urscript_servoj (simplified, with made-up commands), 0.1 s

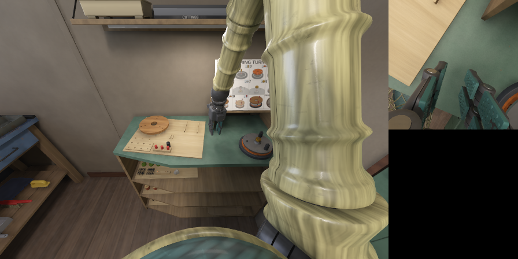R joints 152 7 -20 119 7 -32 -12, 606 -424 122, 1 0 -100, -27 -96 0, 31. Torso joints 634. Camera 126 -40 613, 69 -36 -63, -46 -89 0
servoj([2.6489, 0.1230, -0.3525, 2.0724, 0.1225, -0.5643, -0.2010])
rq_move(185)
set_torso([0.634])

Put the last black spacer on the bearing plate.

servoj([2.6278, 0.0715, -0.2752, 2.0652, 0.1450, -0.5626, -0.1335])
